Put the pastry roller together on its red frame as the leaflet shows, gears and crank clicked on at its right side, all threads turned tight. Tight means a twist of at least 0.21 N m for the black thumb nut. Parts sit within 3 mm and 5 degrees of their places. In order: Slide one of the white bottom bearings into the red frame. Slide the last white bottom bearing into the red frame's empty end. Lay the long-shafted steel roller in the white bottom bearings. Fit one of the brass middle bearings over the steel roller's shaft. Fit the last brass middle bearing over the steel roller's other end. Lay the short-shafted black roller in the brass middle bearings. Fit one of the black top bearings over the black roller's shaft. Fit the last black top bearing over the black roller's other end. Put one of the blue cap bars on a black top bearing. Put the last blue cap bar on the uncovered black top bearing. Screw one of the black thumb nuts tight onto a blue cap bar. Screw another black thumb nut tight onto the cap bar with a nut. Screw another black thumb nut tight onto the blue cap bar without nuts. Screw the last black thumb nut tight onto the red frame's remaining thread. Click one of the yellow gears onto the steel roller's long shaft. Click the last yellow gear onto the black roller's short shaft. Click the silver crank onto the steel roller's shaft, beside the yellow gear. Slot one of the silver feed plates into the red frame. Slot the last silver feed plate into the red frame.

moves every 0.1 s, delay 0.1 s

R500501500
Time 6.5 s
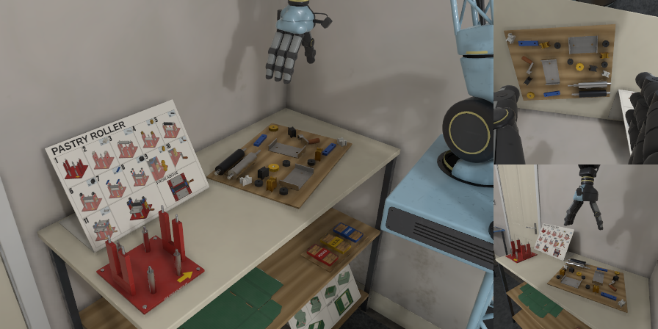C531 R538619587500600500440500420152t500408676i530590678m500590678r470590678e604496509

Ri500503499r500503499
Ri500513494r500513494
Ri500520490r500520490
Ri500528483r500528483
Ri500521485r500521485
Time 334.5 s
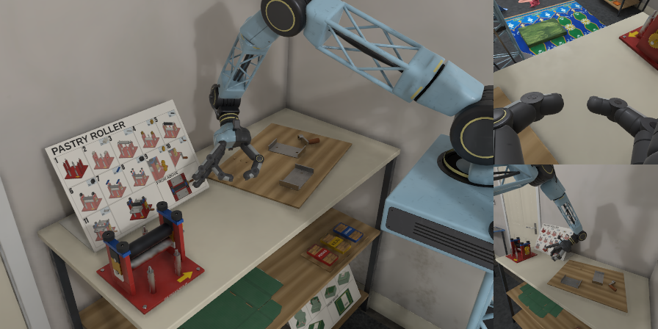C531 R498690545519563425403499475029t500472658i530625657m500525660r470622659e529564530

R537504552515470507500e487496470
R538504552515470508500e479501457
R538504552514470509500e477505453
R539503552513469510500e483503461
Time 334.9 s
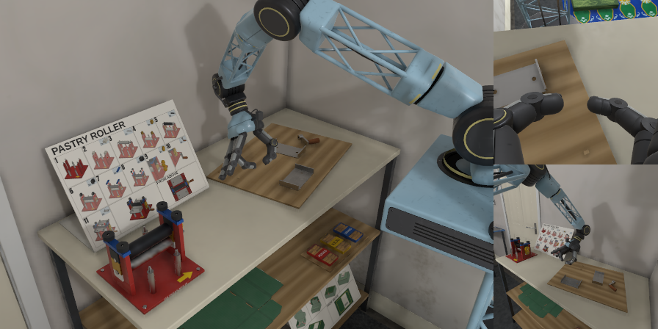C531 R514692567537579451422498438029t500472658i530625657m500525660r470622659e525563521

R539503553512469512500e497490479
R540504553511470513500e510477497
R541503553509471514500e520469511
R541504553508470515500e527467522
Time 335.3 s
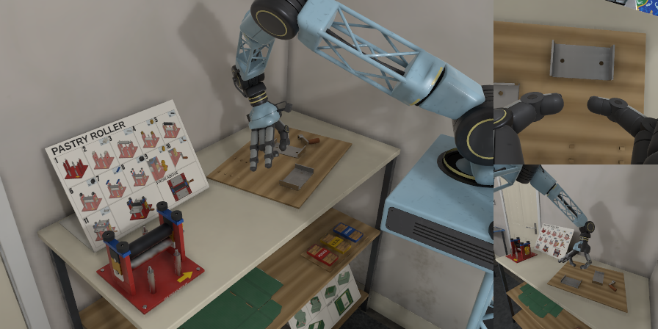C531 R531693589536591480455498411029t500472658i530625657m500525660r470622659e523560513

R538504550506472514500e533468530
R534503545504475513500
R530503540503478512500
R528503538502480512500e537481536
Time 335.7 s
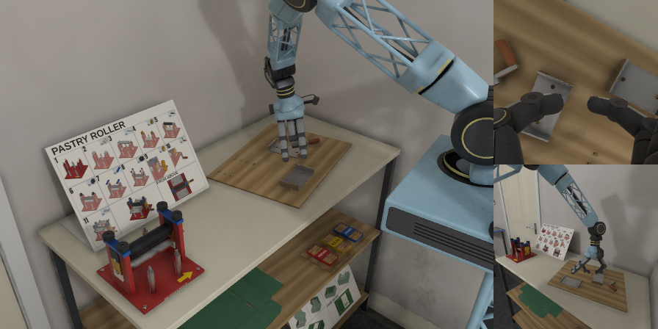C531 R546695609522598497491499400029t500472658i530625657m500525660r470622659e536549526

R527505536500481512500e532490535
R527507537499481512500e528498535
R526508536499482512500e528503536
R525508535498482511500e528507536
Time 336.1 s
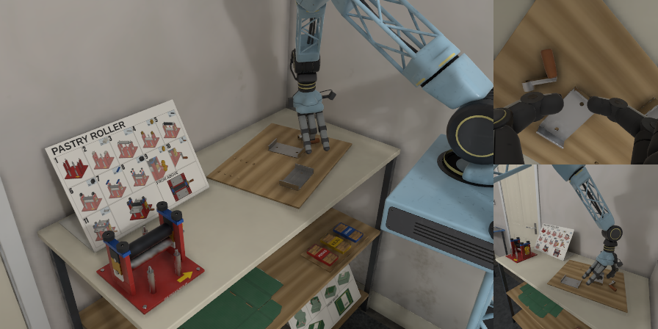C531 R557697625505600501520500402029t500472658i530625657m500525660r470622659e549545541

R520508527498486509500e525507531
R513506518498491506500
R506503508499495503500
R502502503
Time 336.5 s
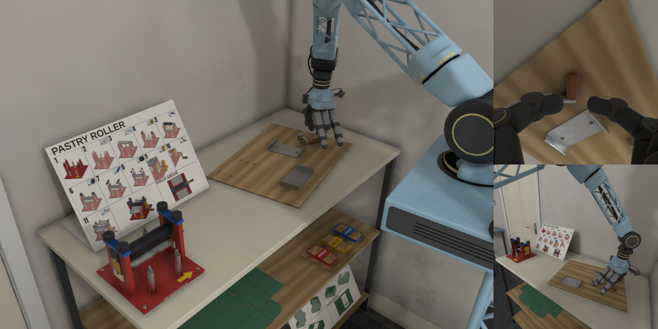C531 R564699635495600498537500407029t500472658i530625657m500525660r470622659e559549554

hold
hold
R501508500
R501515500501500500500
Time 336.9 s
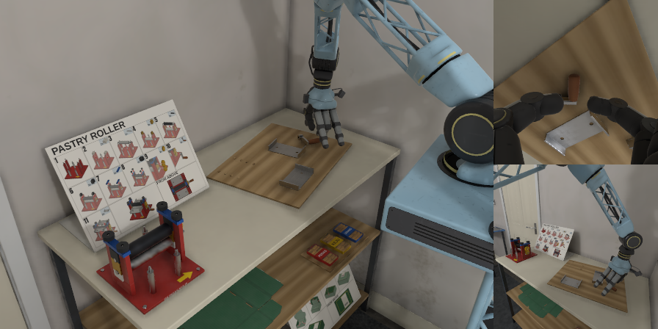C531 R564700635494600498538500407029t500472658i530625657m500525660r470622659e560549556

R501520501
R501519501
R501516500501500500500
R500514500t500502499m500499500r500503498
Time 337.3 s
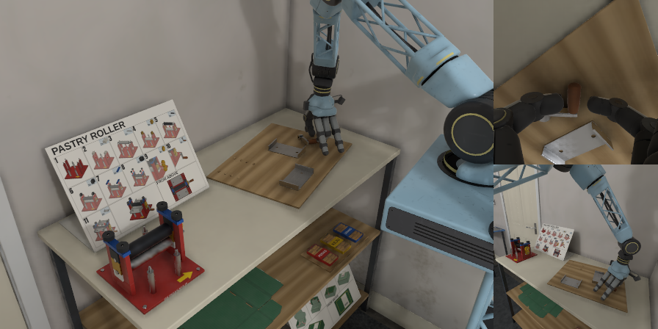C531 R565707635494600498538500407029t500472658i530625657m500525660r470622659e559553558

R499509500t500506499m500495500
hold
R500502500t500504500m500495500
Rt500503500m500495500
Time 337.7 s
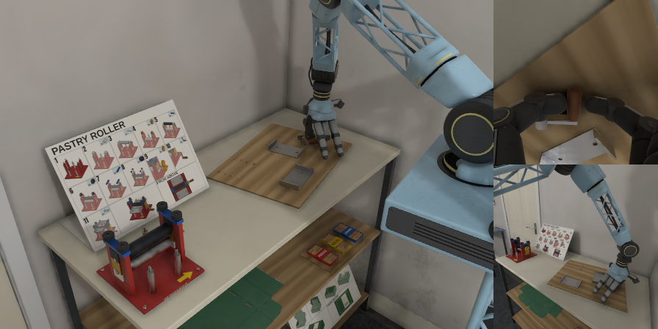C531 R565710635495600499538501407021t500477658i530625657m500521660r470624657e559555560

R500502500m500495500
R500503500t500503500m500495500
Rt500499500m500499500
Rt500503498i500498502m500493497r500497503
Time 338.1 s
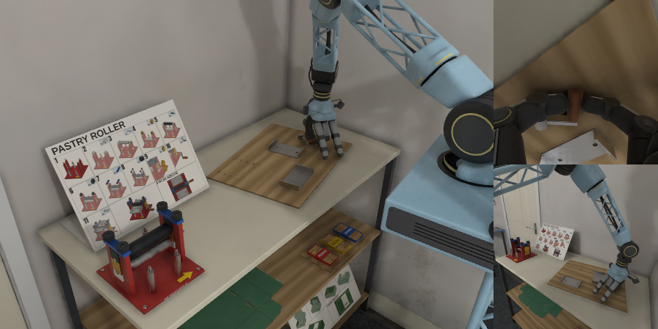C531 R565711635494600499538501407014t500479658i530625657m500516660r470625657e559556560

Rt500508495i500494505m500486492r500493506
Rt500512493i500491508m500481488r500493506
Rt500511494i500492507m500483489r500492506
R500500500t500512494i500492506m500482490r500492506
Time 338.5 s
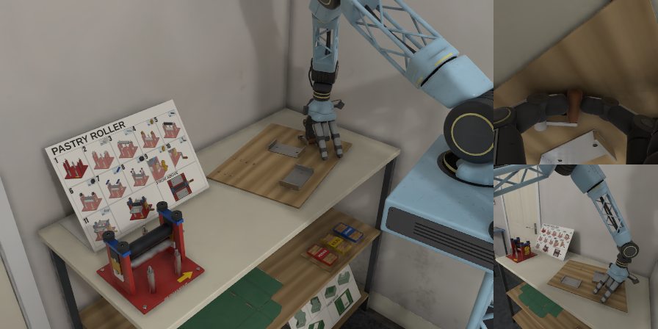C531 R565711635495600499538501407012t500480657i530621661m500514658r470618662e559556560

R500492500i500491507r500492506
R500483500i500490507r500492505
R500480500r500492505
R500482500i500499501r500492505
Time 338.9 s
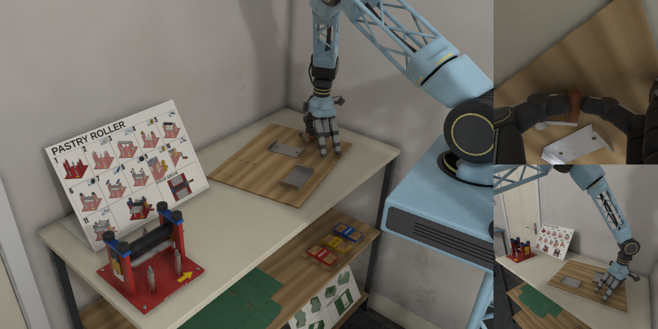C531 R565706635495600499538501407011t500480657i530607671m500515659r470609669e559554558

R500490500r500492505
Rr500492504
R500500500
hold
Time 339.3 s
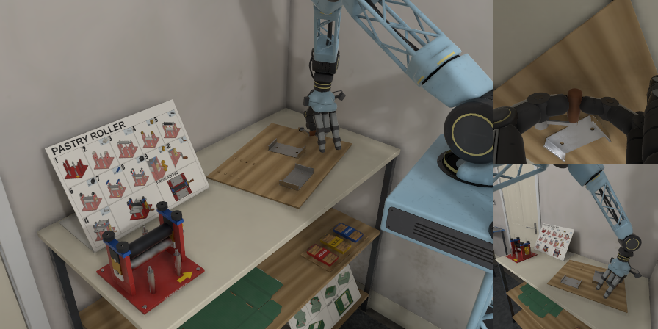C531 R565702635495600499538501407011t500480657i530606671m500515659r470599675e559550556

Rr500496501
hold
R497499495
R492496486500499500500
R484493473500498500500
R476492459500496500500e492477472
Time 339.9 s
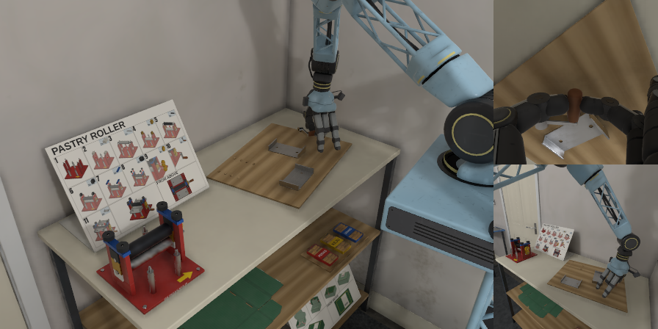C531 R563701633494600499538501408011t500480657i530607671m500515659r470594676e558549554

R470494449500495500500e490475467
R467498442499494500500e488478464
R465501440499494500500e486481463
R465501440499494500500e487482463
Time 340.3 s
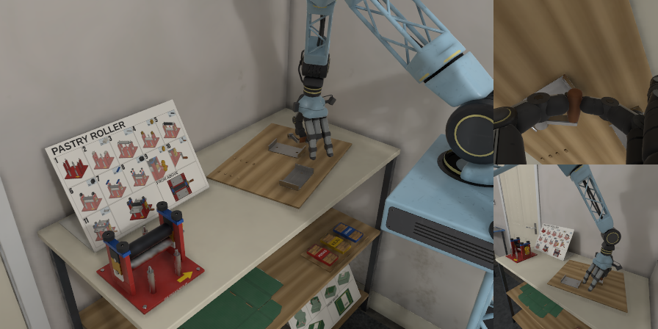C531 R552699613494600499544501410011t500480657i530607671m500515659r470594676e554540542

R466500440499494500500e488483463
R466501440499494500500e488486463
R465502440499495500500e488487462
R465501440500495500500e489489462
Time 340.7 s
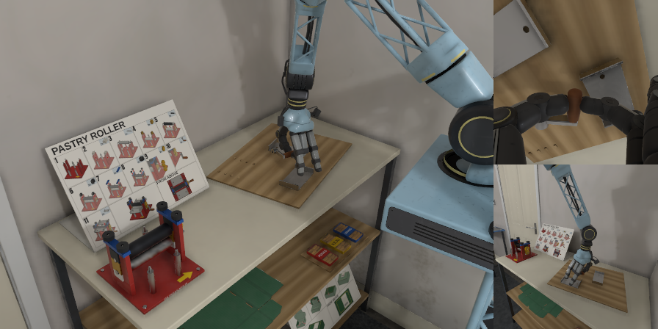C531 R537699588494600498552501414011t500480657i530607671m500515659r470594676e549534527

R465501440499494500500e489490461
R466501440499494500500e490492461
R466502440499494500500e490494460
R465501440499494500500e490495459
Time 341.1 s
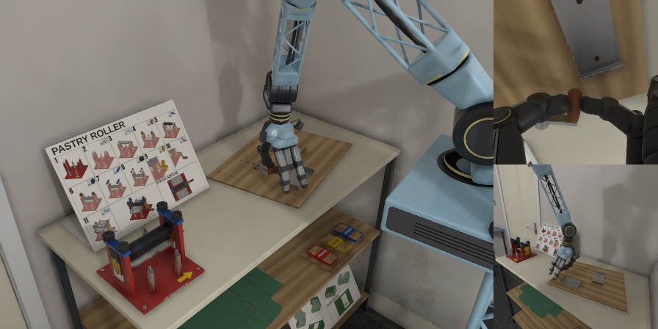C531 R521699563495600497558501419011t500480657i530607671m500515659r470594676e543530511

R465501441499494500500e491496458
R466501441499494500500e492497458
R466502441500494501500e493498457
R465501440500494501500e493499457
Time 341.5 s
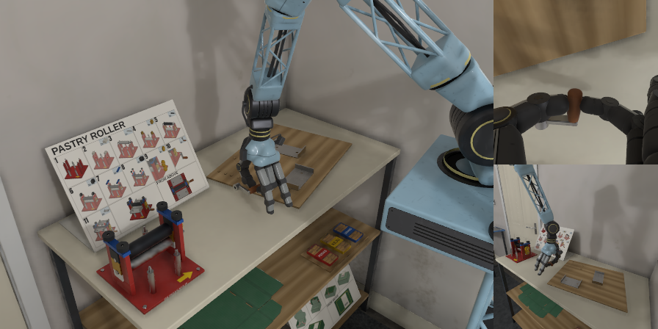C531 R506699538495600496565500424011t500480657i530607671m500515659r470594676e539529494

R465501440499494500500e494502457
R465501441499494500500e495503457
R467502444499495501500e496505458
R468502448500496501500e497506462
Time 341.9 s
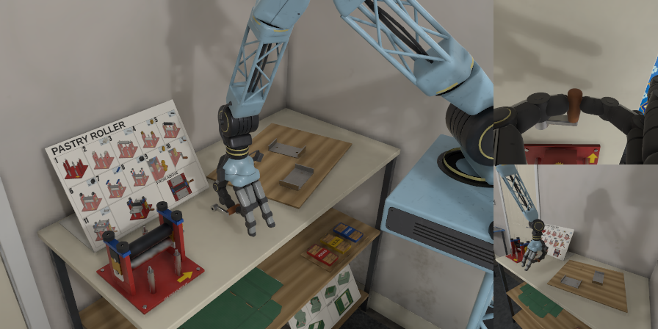C531 R491699513495600495571500430011t500480657i530607671m500515659r470594676e535531475

R473501459e498505470
R479500474500499500500
R489501487
R495501495
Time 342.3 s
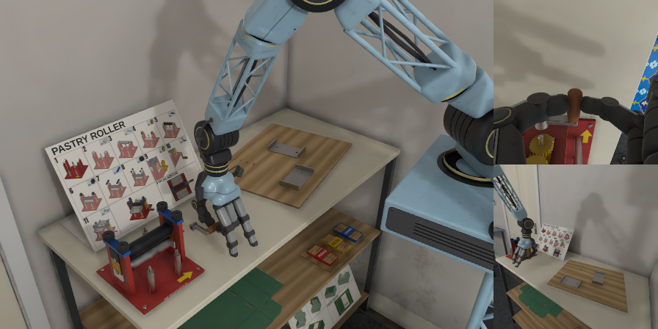C531 R480699495495600495574500433011t500480657i530607671m500515659r470594676e533534461

hold
hold
R501501501
hold
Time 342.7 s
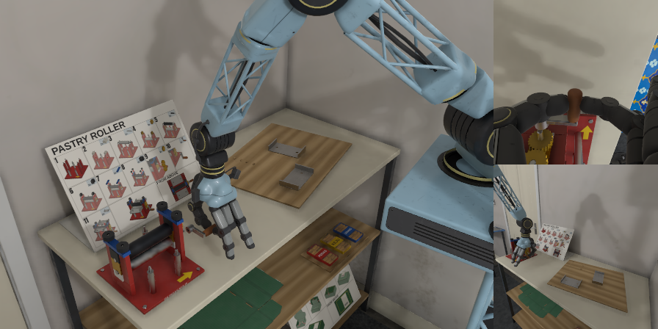C531 R478699494495600495574500433011t500480657i530607671m500515659r470594676e533534460

hold
R501501502
hold
hold
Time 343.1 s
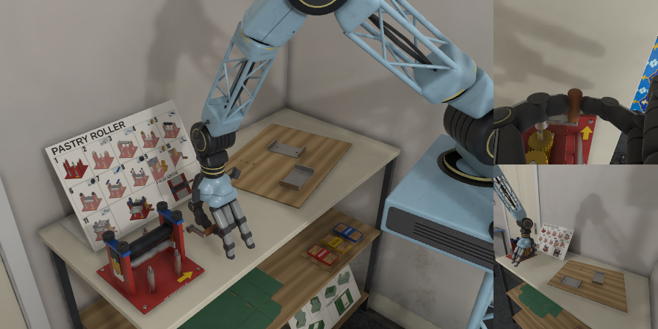C531 R478699494495600495574500433011t500480657i530607671m500515659r470594676e533534461

hold
R495499497
R491498494500499500500
R490499492
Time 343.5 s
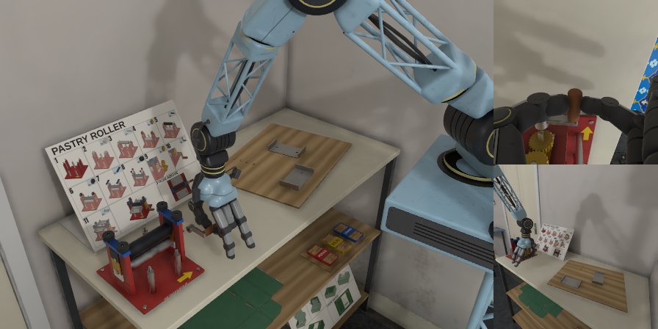C531 R478699494495600495574500433011t500480657i530607671m500515659r470594676e533534460

R493500493
R497501496
hold
hold
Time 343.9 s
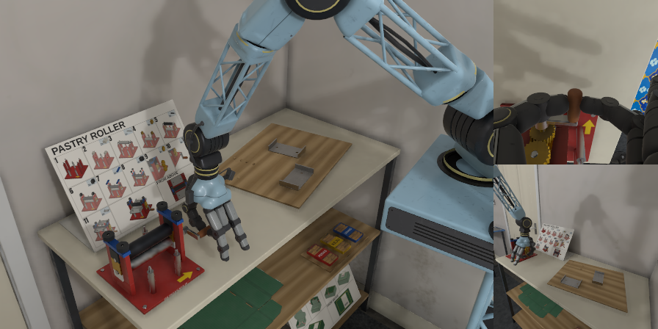C531 R475699491496600495575500433011t500480657i530607671m500515659r470594676e532535458

hold
R495501495t500518490m500473483r500502500
R491501490t500521487m500469478
R489501488t500522487m500468478
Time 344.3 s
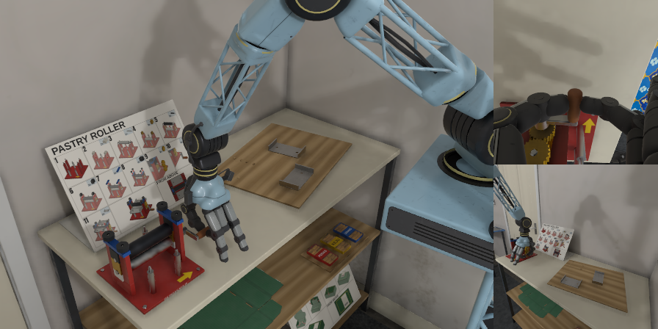C531 R473699490495600494575500433010t500481657i530607671m500514659r470595676e532536457

R491501490m500467477r500499500
R493501492m500467476
Ri500501499m500466475
hold
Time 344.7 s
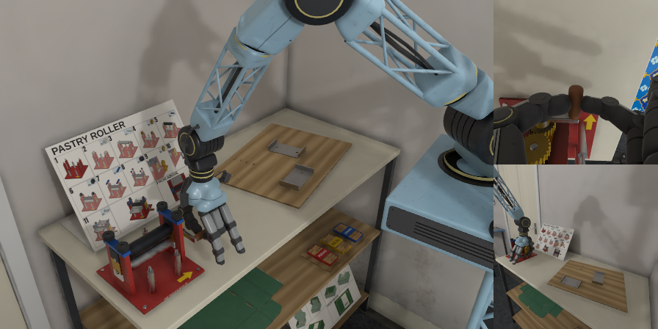C531 R472699489496600495574500433010t500482657i530607671m500515660r470595676e532537455

R494501492
R494501493
R498501497
R501501501
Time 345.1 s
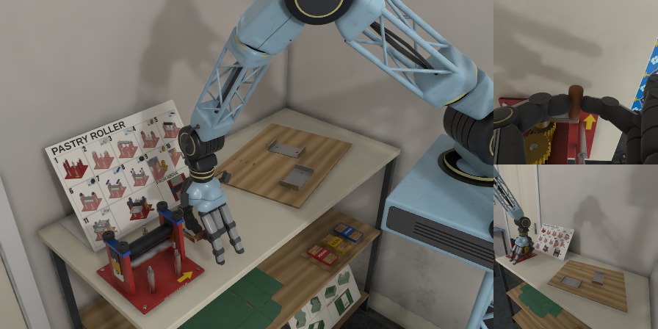C531 R472699489495600495574500433010t500482657i530603673m500515660r470595676e532537455

R504501505
R506501507
hold
R503502504
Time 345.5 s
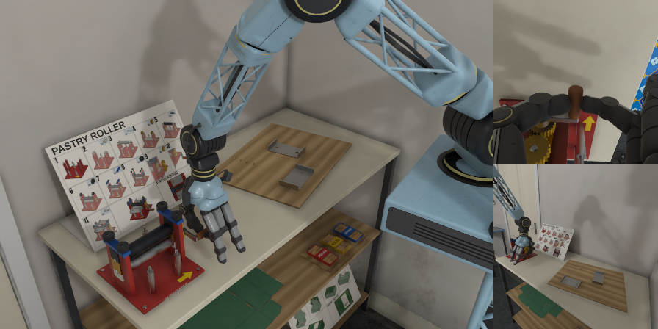C531 R473699490495600495575500433010t500482658i530603673m500515660r470595676e532536456

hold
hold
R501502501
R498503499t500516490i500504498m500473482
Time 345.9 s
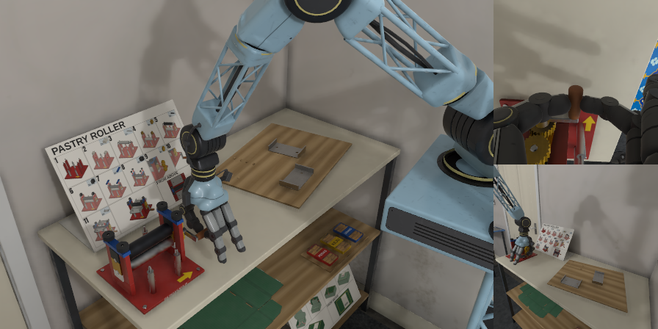C531 R473699490495600495575500434010t500482657i530603673m500515660r470595676e532536456

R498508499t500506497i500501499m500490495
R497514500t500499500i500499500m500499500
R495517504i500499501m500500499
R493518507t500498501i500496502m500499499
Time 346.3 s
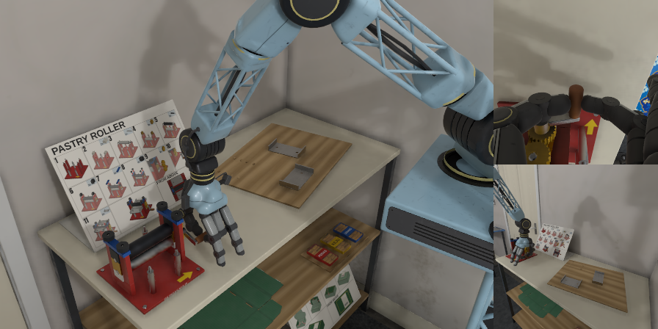C531 R472702490495600495575500433012t500481657i530603673m500516661r470595676e530538456

R489517511t500499500m500501499
R485516513t500499500i500503498m500502500r500504498e488514514
R485512514e491511513
R488506512e495507508
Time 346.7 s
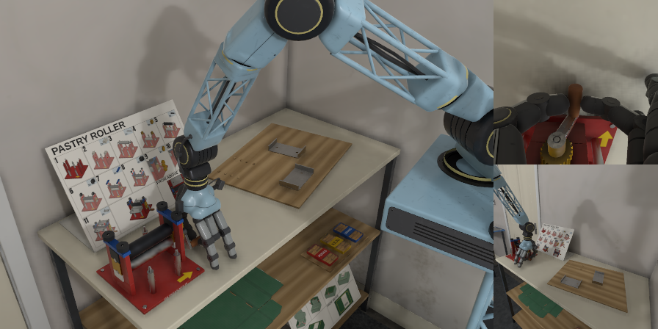C531 R467709495496600495575500433014t500480658i530602673m500517660r470596675e525545460

R493502506e498503503
R497501502e500499501
Re501498500
R501501500
